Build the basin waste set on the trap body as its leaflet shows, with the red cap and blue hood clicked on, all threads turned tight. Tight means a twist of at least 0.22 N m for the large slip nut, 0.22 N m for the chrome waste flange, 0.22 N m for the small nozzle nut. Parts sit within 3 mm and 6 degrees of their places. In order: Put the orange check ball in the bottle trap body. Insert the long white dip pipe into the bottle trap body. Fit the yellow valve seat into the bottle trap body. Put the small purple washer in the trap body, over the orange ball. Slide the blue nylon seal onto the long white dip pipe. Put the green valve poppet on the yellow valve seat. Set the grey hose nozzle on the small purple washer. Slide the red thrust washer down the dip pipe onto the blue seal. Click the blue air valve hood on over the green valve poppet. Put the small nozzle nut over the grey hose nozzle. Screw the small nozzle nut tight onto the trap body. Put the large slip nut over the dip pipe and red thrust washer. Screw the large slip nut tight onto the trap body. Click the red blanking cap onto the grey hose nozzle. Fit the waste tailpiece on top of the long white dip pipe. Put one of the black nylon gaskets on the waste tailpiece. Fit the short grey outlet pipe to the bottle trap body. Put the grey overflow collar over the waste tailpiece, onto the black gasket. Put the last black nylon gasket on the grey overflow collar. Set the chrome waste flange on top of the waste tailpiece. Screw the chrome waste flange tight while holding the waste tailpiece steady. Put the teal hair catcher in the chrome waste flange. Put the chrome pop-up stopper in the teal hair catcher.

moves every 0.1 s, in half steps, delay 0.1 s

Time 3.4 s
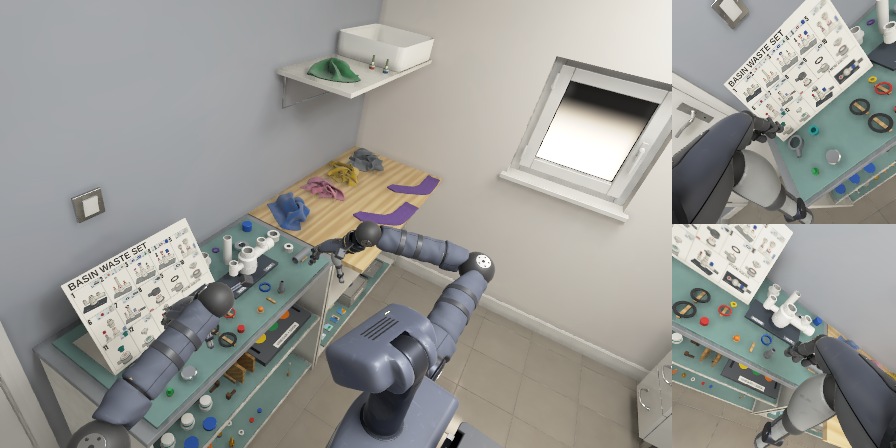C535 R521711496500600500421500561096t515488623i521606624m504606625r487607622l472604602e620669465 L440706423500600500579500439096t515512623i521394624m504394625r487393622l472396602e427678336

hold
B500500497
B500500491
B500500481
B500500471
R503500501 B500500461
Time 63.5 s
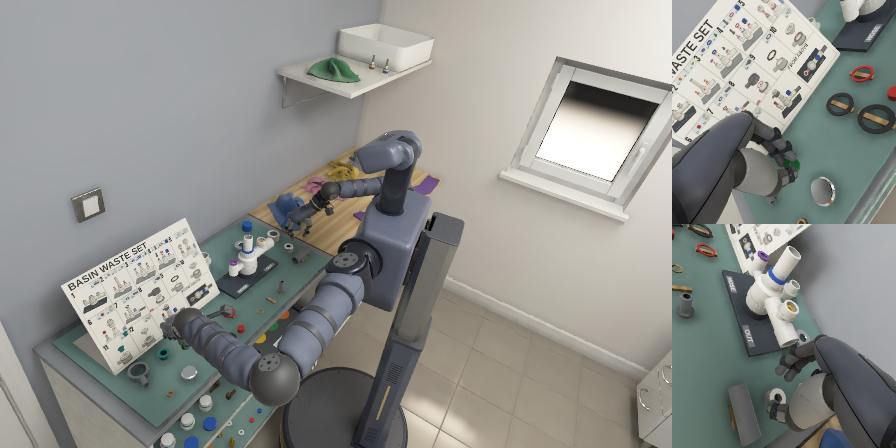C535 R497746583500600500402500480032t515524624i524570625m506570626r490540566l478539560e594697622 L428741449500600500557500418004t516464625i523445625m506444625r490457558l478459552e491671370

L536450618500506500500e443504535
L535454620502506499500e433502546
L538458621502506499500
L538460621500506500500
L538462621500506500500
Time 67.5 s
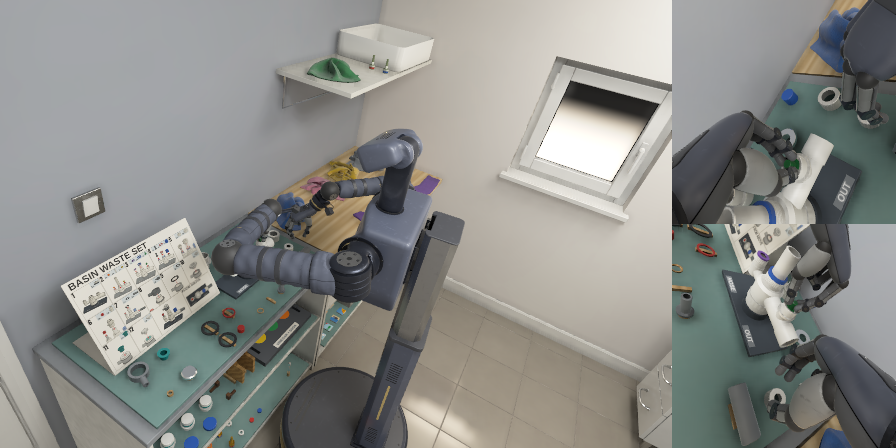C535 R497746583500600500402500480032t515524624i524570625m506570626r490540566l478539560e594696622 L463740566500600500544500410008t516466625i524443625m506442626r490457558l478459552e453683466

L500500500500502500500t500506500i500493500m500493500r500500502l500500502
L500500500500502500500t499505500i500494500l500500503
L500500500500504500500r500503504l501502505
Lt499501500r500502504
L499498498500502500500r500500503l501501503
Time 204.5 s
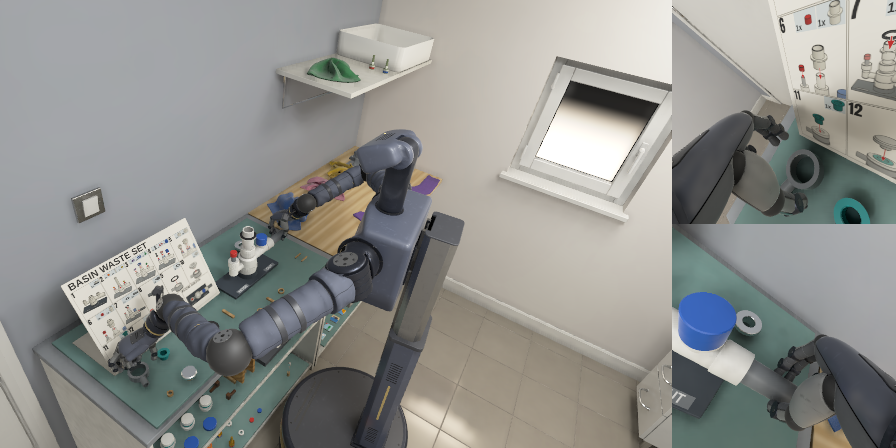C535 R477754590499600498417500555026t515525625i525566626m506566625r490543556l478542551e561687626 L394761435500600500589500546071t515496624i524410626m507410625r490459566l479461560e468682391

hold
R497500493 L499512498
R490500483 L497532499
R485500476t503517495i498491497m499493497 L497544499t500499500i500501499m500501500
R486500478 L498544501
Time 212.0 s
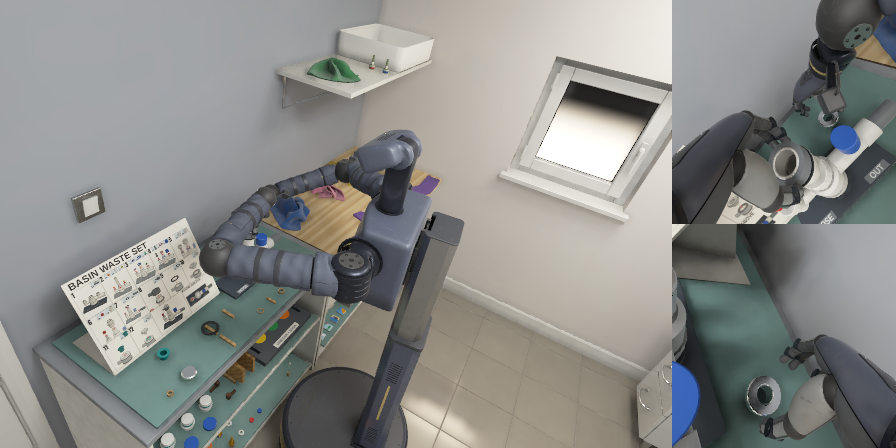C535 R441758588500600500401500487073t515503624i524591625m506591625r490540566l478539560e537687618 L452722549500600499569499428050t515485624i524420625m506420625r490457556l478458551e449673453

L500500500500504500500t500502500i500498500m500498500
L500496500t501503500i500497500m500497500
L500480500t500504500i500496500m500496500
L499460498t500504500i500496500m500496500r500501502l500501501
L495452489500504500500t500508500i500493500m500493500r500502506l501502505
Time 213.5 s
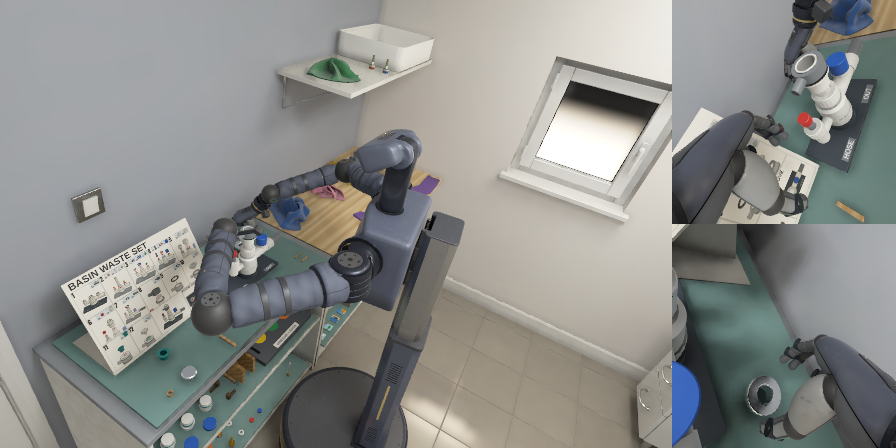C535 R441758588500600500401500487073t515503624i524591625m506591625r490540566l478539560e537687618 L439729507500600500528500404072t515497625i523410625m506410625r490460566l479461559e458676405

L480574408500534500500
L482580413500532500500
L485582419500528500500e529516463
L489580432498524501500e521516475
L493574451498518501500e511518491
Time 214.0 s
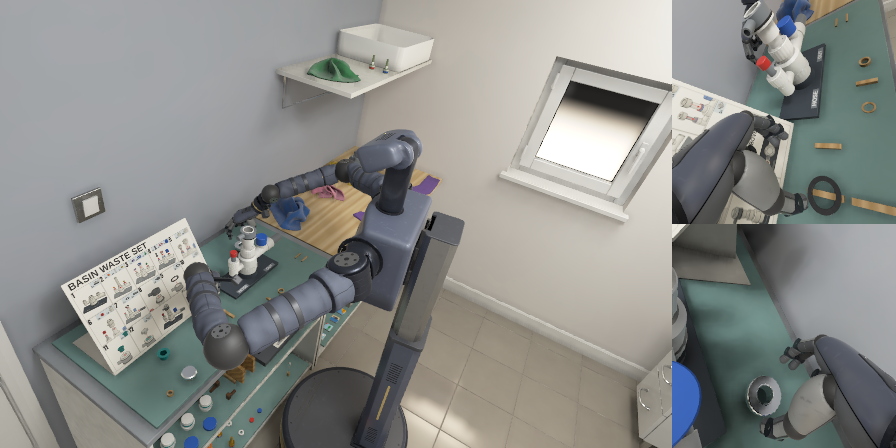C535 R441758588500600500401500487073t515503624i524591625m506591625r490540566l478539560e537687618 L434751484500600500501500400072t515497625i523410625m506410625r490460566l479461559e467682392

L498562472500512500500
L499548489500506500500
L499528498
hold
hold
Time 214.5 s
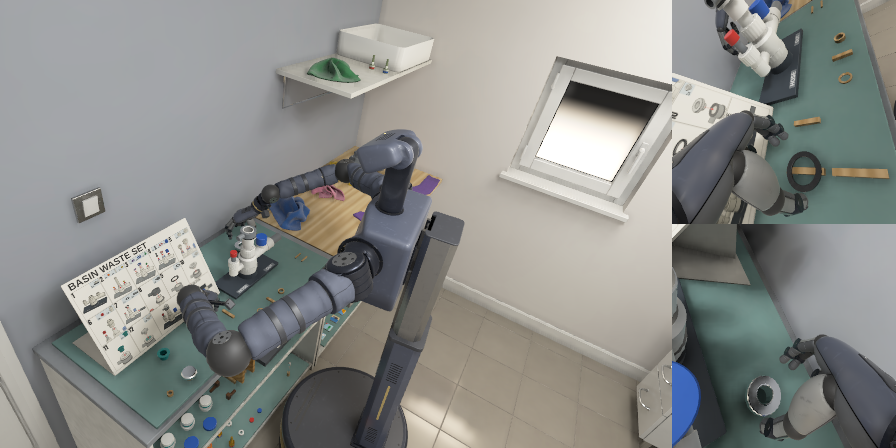C535 R441758588500600500401500487073t515503624i524591625m506591625r490540566l478539560e537687618 L434761481500600500496500400072t515497625i523410625m506410625r490460566l479461559e467686393

L502498499
L502502499
L500520500
L500540500500502500500
L500546500t500495500i500503500m500503500r500500498l500500499
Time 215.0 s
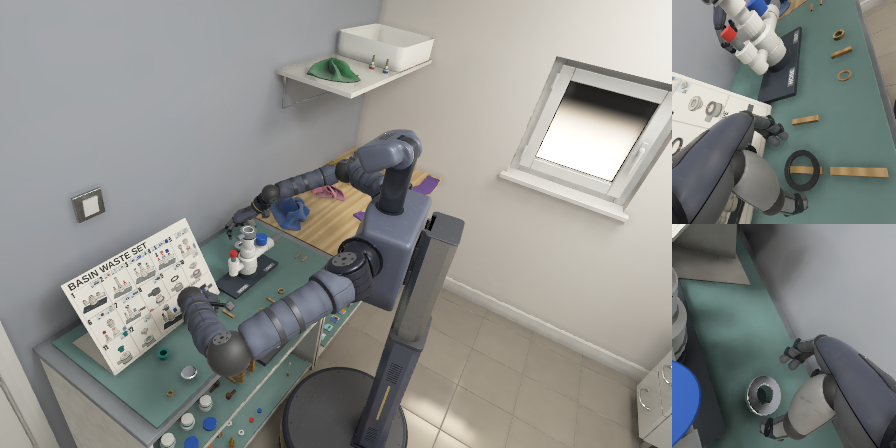C535 R441758588500600500401500487073t515503624i524591625m506591625r490540566l478539560e537687618 L434766480500600500495500400072t515497625i523410625m506410625r490460566l479461559e467688394

L500538500t500497500m500502500r499500500l500501500
L502526499t500497500i500502500m500502500r500500499l500500499
L500516500t500498500i500503500m500503500r500500501l500500501
L500508500t500490500i500511500m500511500
L500502500500498500500t500489500i500512500m500512500
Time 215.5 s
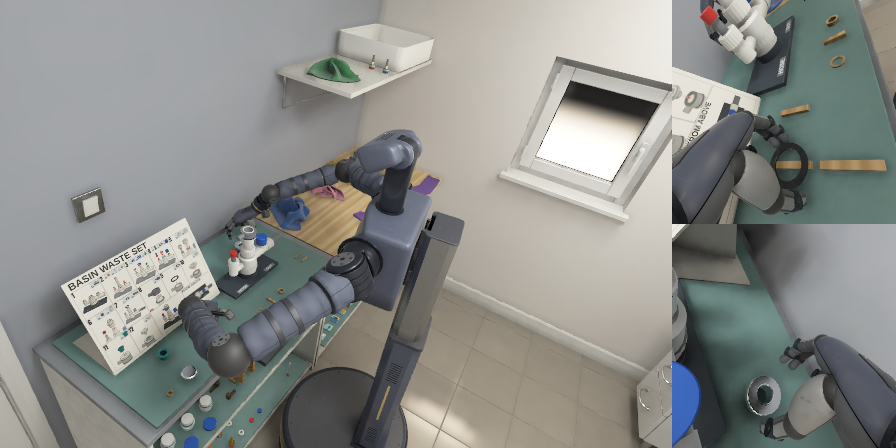C535 R441758588500600500401500487073t515503624i524591625m506591625r490540566l478539560e537687618 L434772481500600500495500400060t515491625i523416625m506415625r490460566l479461560e467691396

Lt500495500i500506500m500507500
Lt500497500i500500499m500500499r500500499l500500499
L500500500498502501500t500495499r500500497l500500497
L500500500t500493499i500502500m500502499l501500497
Li500504500m500503500r500500497
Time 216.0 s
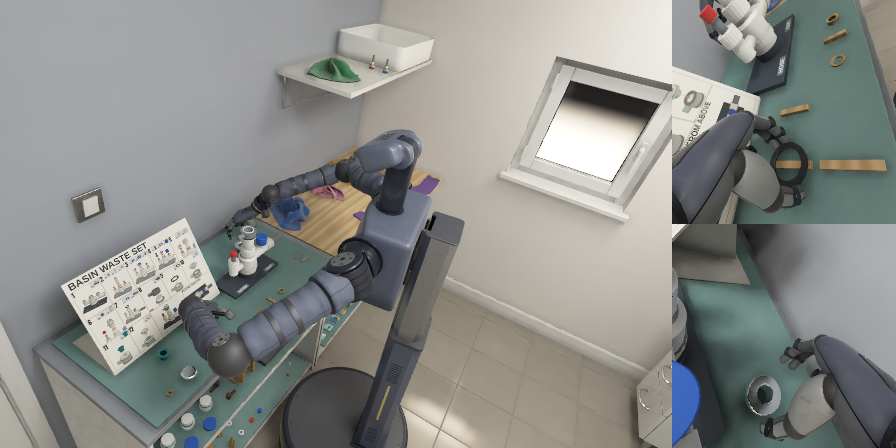C535 R441758588500600500401500487073t515503624i524591625m506591625r490540566l478539560e537687618 L434772480500600499495499400053t515487624i524419625m506419625r490460564l479461557e467691396

Lm500504500r500500497l501499498
Lt501495500r500500497l500500498
L500492500l500500498
L500484500
L500470500r500499499l500499499
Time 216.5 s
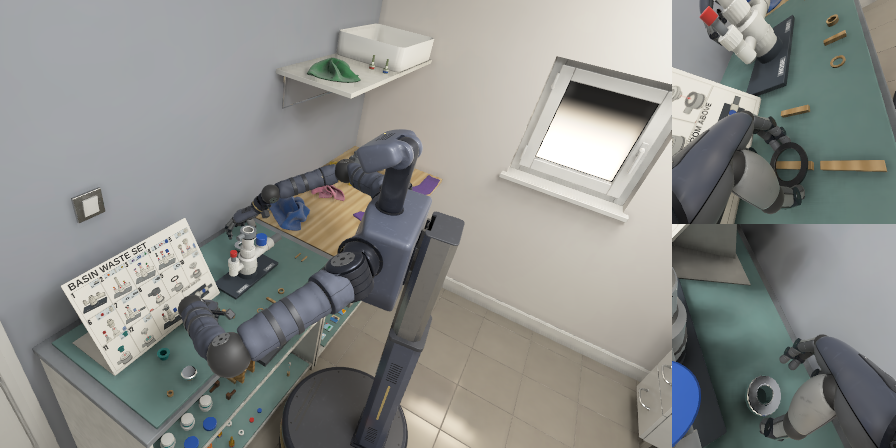C535 R441758588500600500401500487073t515503624i524591625m506591625r490540566l478539560e537687618 L434771481500600499495499400053t515487624i524420625m506420625r490460561l479461555e467690395

L501456502
L500438513500496500500
L496424526500494500500r499499499e491468500
L497412546500490500500e483462510
L498406563500484500500
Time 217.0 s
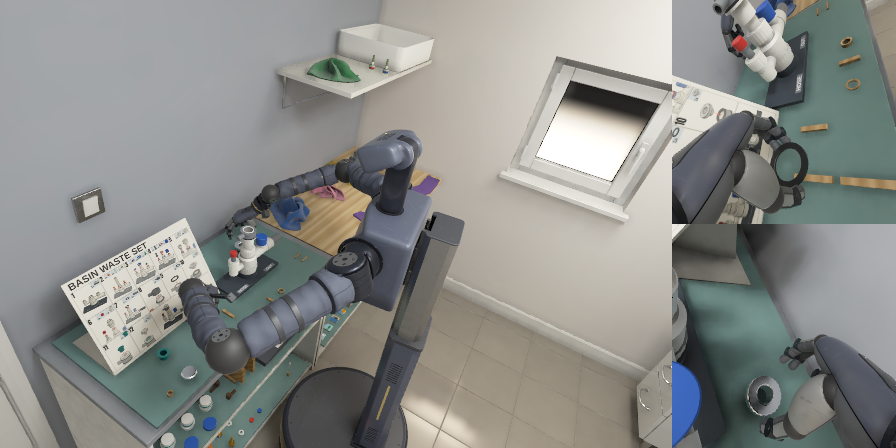C535 R441758588500600500401500487073t515503624i524591625m506591625r490540566l478539560e537687618 L433753486500600500500500400053t515487624i524420625m506420625r490459559l479460554e465683395

L501408579500480500500
L501414585500478500500
L504420591500478500500
L508424595500476500500
L514428599500476500500
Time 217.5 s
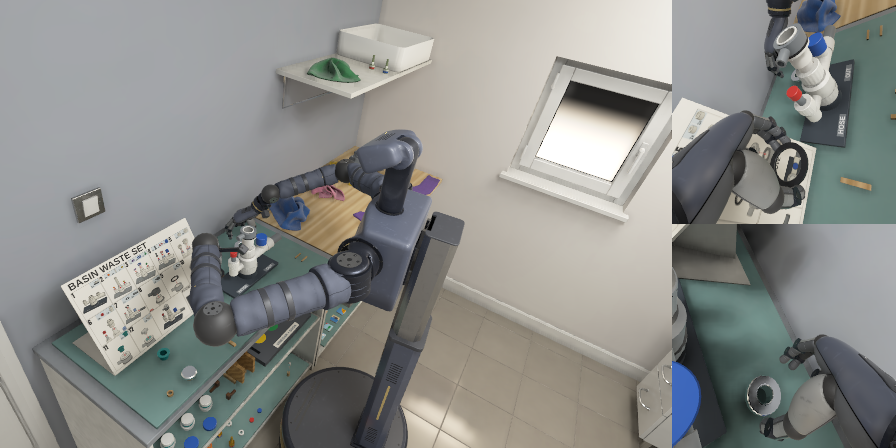C535 R441758588500600500401500487073t515503624i524591625m506591625r490540566l478539560e537687618 L434730510500600499520500402053t515487624i524420625m506420625r490459559l478460554e456676409

L519432599500476500500e467468586
L526438600500476500500e471462590
L533444601502478499500
L544454596500480500500
L552462590500482500500
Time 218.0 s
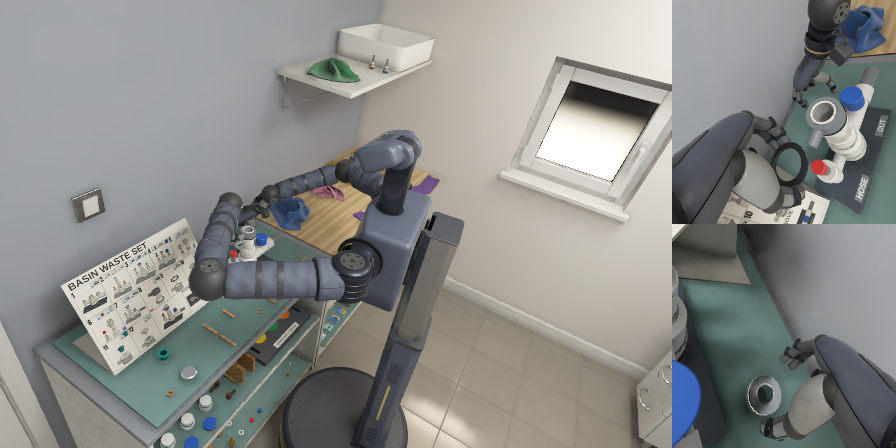C535 R441758588500600500401500487073t515503624i524591625m506591625r490540566l478539560e537687618 L442714537500600499540499408052t515487624i524420625m506420625r490459559l478460554e448667434

L555484572500488500500
L552502551500494500500
L535520528e501502537
L518532511
L507524501
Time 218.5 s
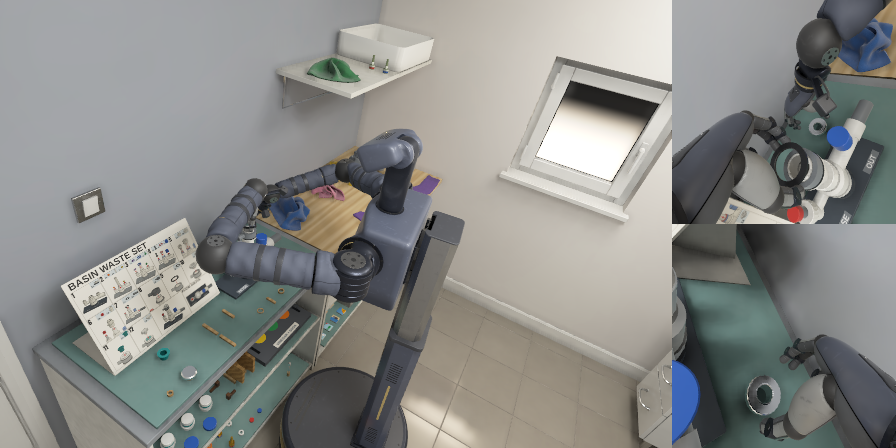C535 R441758588500600500401500487073t515503624i524591625m506591625r490540566l478539560e537686618 L452715550500600499546499411052t515487624i524420625m506420625r490459559l478460554e448667448

L502510499502500499500
hold
hold
L500504500
L497510499
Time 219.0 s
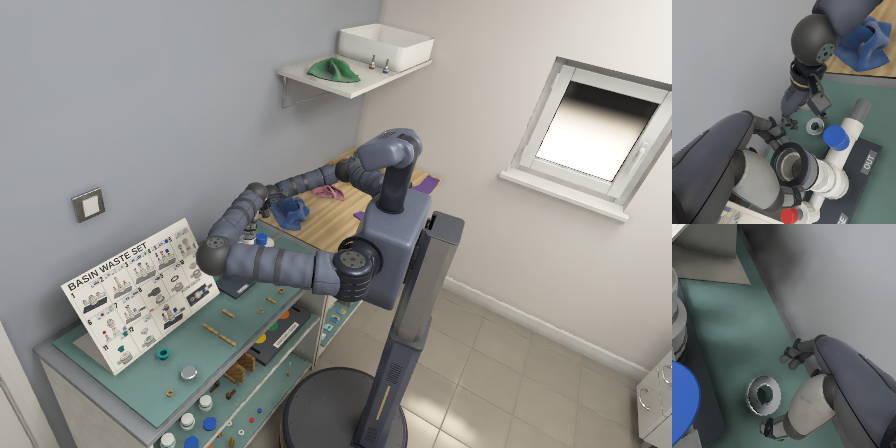C535 R441758588500600500401500487073t515503624i524591625m506591625r490540566l478539560e537687618 L453717550500600500546500411052t515487624i524420625m506420625r490459559l478460554e448668448

L497516499
L500516500
hold
hold
hold
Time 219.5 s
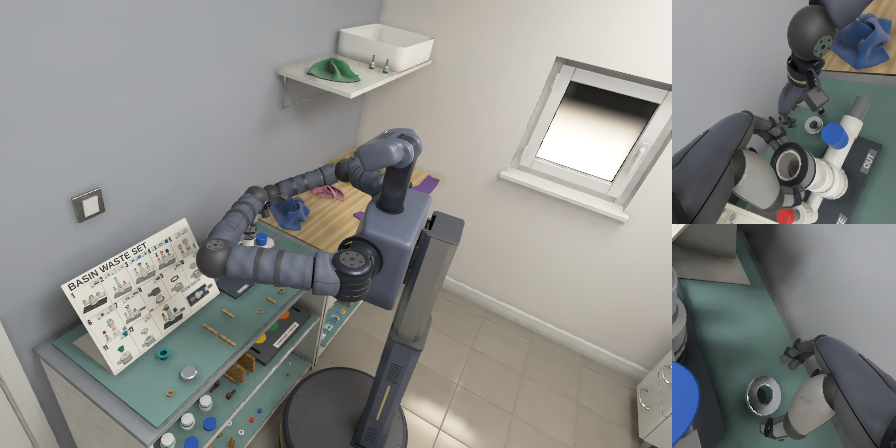C535 R441758588500600500401500487073t515503624i524591625m506591625r490540566l478539560e537687618 L452720550501600500546499411052t515487624i524420625m506420625r490459559l478460554e448670448

R500522500 L499500498t500497500i500502500m500501500
R500542500t500501500i500498500 L499500498500502500500t501500500i500500501m500501500
R500548500i500499500m501499500 Lt500502500i500498500m500498500
R500538500i500499500m501500500 L500496500500502500500t500503500i500497500m500497500
R503528501t500505500i500497500m500497499r500500499l501500499 L500482500503500501500t500504500i500496500m500496500
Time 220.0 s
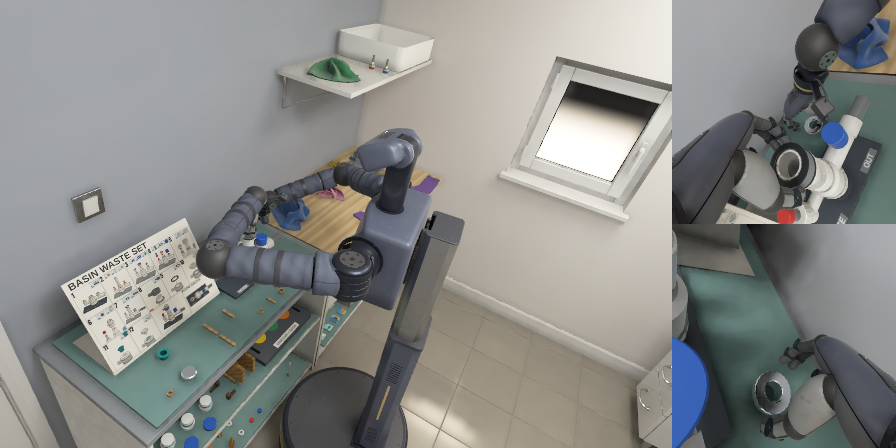C535 R441767588500600500401500487072t515503624i524590625m506590625r490540566l478539560e536691616 L452720550501600500544499410056t516489624i524418625m506418625r490459559l478460554e448670448

R500516500t500503500i500495500m500497500r500500501l501500500 L498468496504496500500t500506500i500494500m500494500r500500502l500500501
Rt500511500i500488500m500489500r500500501 L492464482514486498500m500495500r500500503l500501503
R499502498500498500500t500512500i500487500m500488500r500500501 L484470465526476495500t499495500i500505500m500504500r500501506l501501506
R500500500500500500500t500511500i500489500m500488500 L480484447537466494500t499495500i500505500m500505500r500501505
Rt500499500i499500500m500501500r500500499 L479496439545460493500t499495500i500505500m500505500
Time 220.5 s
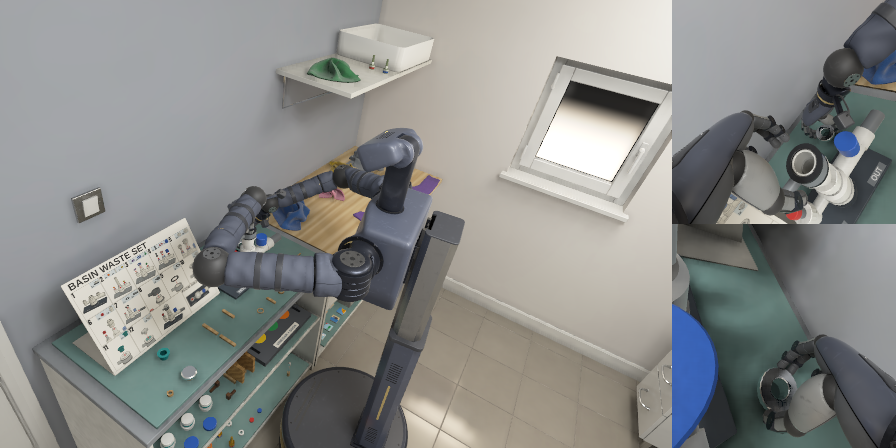C535 R441770588500600500401500487052t515512625i524579625m506579626r490540567l479539560e535692615 L449712544501598519559514421058t515490625i524418626m506417625r490460565l479461559e448672435

R502500499t500504500i499499500m500501500r500500497l500500498 L484508437549456493500t500499500i500501500m500501500
Rl500500497 L492516440551452492500t500494500i500503500m500503500r500500498l500500498
Rt501507499i500497499m500497499r500500497 L503524444551452492500t500499500i500501500m500501500r500500501l500500499
Ri500496499r500500497l500500497 L512530448551452492500t500495500i500503500m500503500r500500499l500500499
Rr500500497 L520532458554452493500t500501500i499500500m500500499r500500501l500500501e555598462
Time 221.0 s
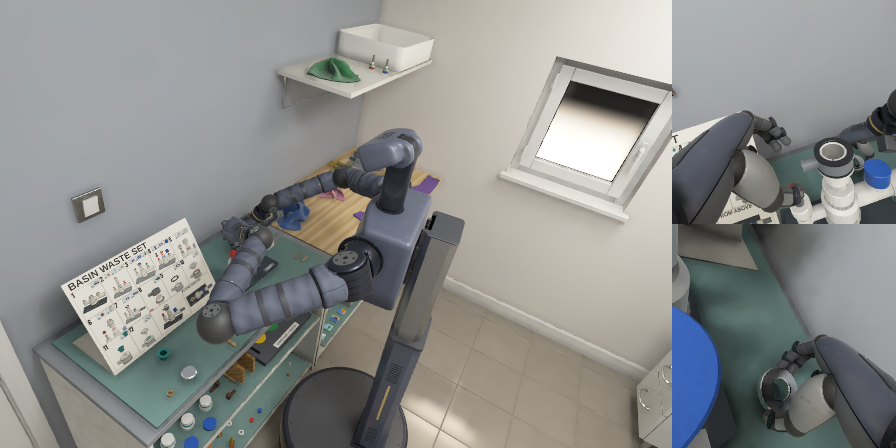C535 R441770588500600500401500487052t515513624i524580625m506580625r490540563l479539557e536692615 L448716529490579560587537466051t515486625i524420625m506420625r490460566l479461559e459695412

Ri500496500l500501498 L531534466554452493500m500499500e557602485
Rr500501498l500501498 L540536477551452492500i500499500m500499500
L547536487551452492500
L552536498554452493500
L556536507554450493500e584610574
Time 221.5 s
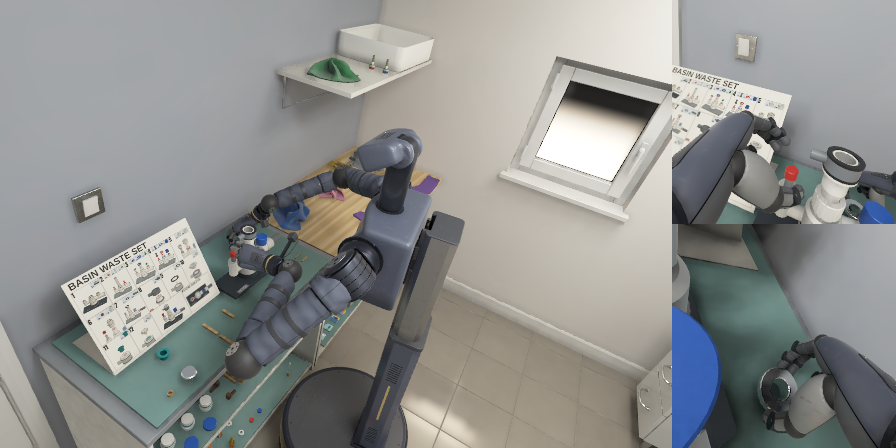C535 R441770588500600500401500487052t515512624i524579625m506580625r490541560l478540554e536692615 L457723524461544581591533525052t515487625i524420625m506420625r490460566l478461560e477724416

L558534517551450492500e587596590
L556530527551454492500e606590597
L549528539547458492500e623580596
L538524544539464493500e619558593
L512518541525474497500e575528573
